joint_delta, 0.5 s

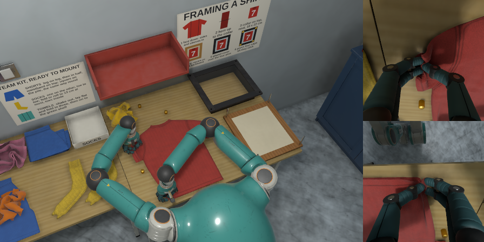R joints 132 16 -78 108 96 -86 30, 282 135 14, 0 -1 -100, -2 100 -1, 0, tips 0 -7 142, 12 9 144, -12 9 144. L joints 112 62 -69 86 -88 93 -41, 595 198 14, -1 0 -100, 0 -100 0, 0, tips 0 6 140, 12 -8 143, -12 -8 143. Torso joints 287. Base. Camera -312 346 1491, 53 -25 -81, -41 -91 1

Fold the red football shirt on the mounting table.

R496507497509499500502500t500513494i500488496m500487495 L500492499497499499504500t500487495i500511497m500512497 B500500500
